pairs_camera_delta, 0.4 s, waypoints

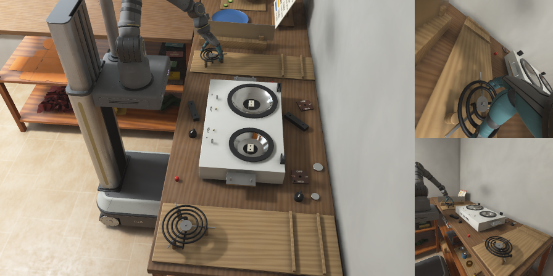R 21 -402 1819, -10 61 79, 78 54 -32, 81, tips -3 -8 101, 17 96 100, 3 91 104. Base. Camera 1140, 0 -67 -74

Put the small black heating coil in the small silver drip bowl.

position x=+0 y=+0 z=+1 rotation rx=+0.1 ry=+0.0 rz=+0.1 thumb thumb_x=+0 thumb_y=-4 thumb_z=-1 index index_x=+0 index_y=+3 index_z=-2 middle middle_x=+0 middle_y=+3 middle_z=-2 | base forward=+0 left=+0 turn_left=+0.0
